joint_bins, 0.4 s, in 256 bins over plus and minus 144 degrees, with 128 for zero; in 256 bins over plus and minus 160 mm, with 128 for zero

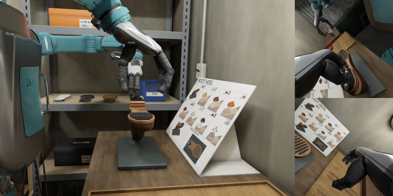R joints 107 63 -83 137 -111 91 -101, 414 -230 267, 0 0 -100, 100 -10 0, 69, tips 15 5 124, 21 89 126, 4 89 125. L joints 104 42 -98 101 118 -57 -41, 451 101 203, 0 1 -100, 2 100 1, 19, tips 15 -28 125, 24 -63 126, 7 -62 125. Torso joints 344. Base. Camera 308 -702 314, 24 96 -15, 97 -24 2

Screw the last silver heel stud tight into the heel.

128 128 128 128 128 128 128 184 128 128 128 128 128 128 128 128 128 139 130 116 142 101 139 181 53 128 127 128 128 129 127 128 128 128 128 128 128 128
